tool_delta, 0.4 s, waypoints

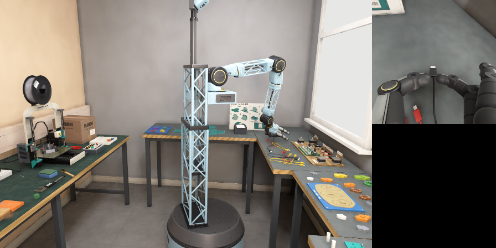R 817 605 2254, 51 67 54, 80 -13 -59, 9, tips 0 -19 158, 30 110 168, 0 14 161, -30 109 169. Base. Camera 635, 0 21 98, 100 0 0

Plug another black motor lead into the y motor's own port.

R513499504501502500491t500508496i500491505m500487493r500487507 B500500500
